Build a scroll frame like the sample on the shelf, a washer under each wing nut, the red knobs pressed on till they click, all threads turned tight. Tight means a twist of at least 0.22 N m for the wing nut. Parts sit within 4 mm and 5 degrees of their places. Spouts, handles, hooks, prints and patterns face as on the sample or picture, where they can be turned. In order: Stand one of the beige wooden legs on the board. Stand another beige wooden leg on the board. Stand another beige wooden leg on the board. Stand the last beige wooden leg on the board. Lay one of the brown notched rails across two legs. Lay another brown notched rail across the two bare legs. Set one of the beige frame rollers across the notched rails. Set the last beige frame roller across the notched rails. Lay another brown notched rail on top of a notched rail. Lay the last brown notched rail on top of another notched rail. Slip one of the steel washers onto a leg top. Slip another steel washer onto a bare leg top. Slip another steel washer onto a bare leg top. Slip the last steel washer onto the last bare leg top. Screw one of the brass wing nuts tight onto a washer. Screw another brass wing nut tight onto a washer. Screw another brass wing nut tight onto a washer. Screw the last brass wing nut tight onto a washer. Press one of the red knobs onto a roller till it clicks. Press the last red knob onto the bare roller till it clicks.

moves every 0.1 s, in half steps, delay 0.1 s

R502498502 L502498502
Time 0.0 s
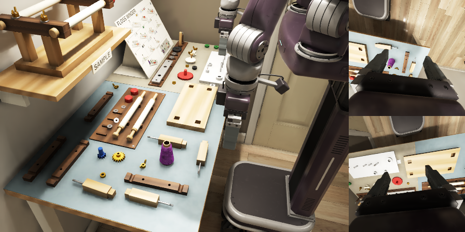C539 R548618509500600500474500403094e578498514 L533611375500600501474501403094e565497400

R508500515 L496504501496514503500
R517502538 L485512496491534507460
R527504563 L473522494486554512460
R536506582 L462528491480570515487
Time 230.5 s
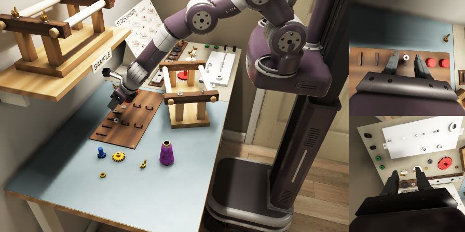C539 R546623590500600500473500404045e580516556 L440658470450580533544490589042e518562446

L499508506
hold
hold
hold
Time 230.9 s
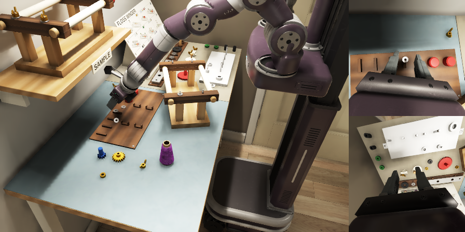C539 R546623590500600500473500404045e580516556 L439660472449581531550499587042e518564448

hold
L502498498
L506498497
L509498495
L506502497
L502508500
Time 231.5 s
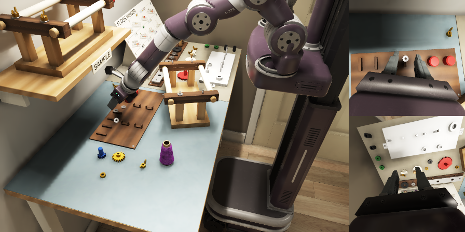C539 R546623590500600500473500404045e580516556 L440660472449580531550499587042e518564448

L500510502
L498508502
L498508500
L498510500
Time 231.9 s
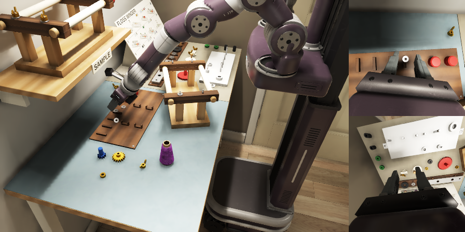C539 R546623590500600500473500404045e580516556 L439662472449581531550499587042e518566448

L498510500
L498508502
L498508502
L498508500
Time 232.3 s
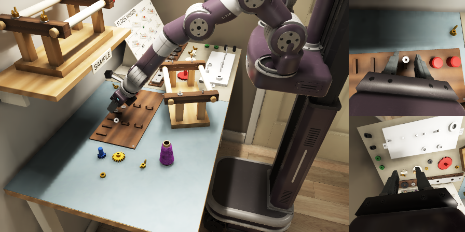C539 R546623590500600500473500404045e580516556 L438665473449581531550499587042e517568448

L500510500
L500508500
L498508502
L498510502
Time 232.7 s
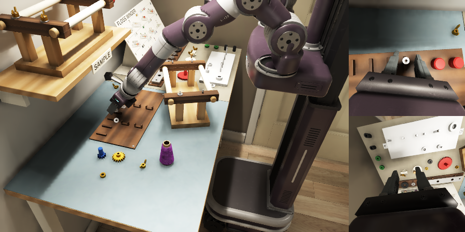C539 R546623590500600500473500404045e580516556 L438667473449581531550499587042e516570448

L498508500
L498508500
L500504500
hold
